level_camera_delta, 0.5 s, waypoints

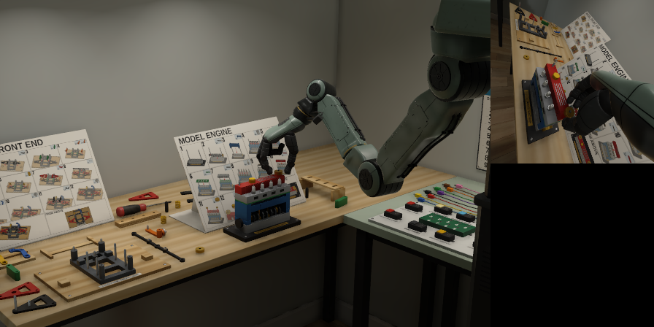R 100 658 2116, 0 100 0, -100 0 7, 34, tips 20 30 149, 31 82 149, 8 83 150, -13 49 80. Base. Camera 1648, 0 29 96, 100 0 0

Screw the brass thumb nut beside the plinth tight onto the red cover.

R500500500500500500481t500508500i500492500m500488500r500499500 B500500500
